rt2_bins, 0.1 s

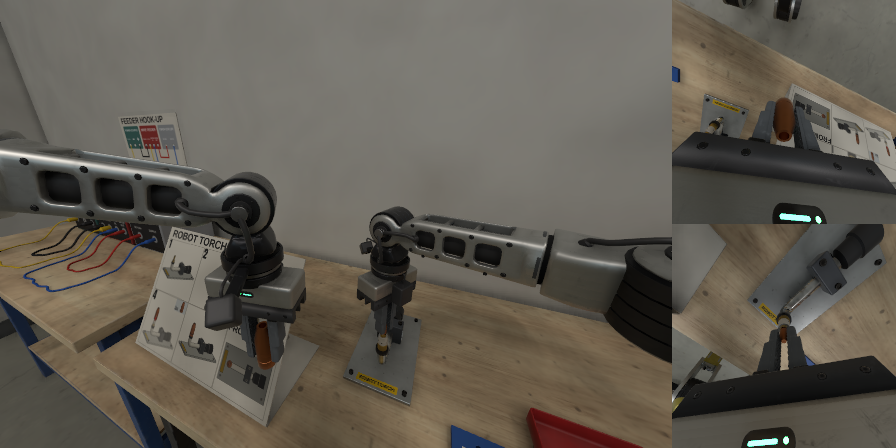R 509 4 135, 0 0 -100, 74 -67 0, 10. L 349 169 208, 0 0 -100, 0 100 0, 25. Base. Camera 131 20 480, 92 20 -34, 21 -98 0

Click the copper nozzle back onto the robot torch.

0 128 128 128 128 128 85 254 128 128 128 128 128 128 255 128 128 128
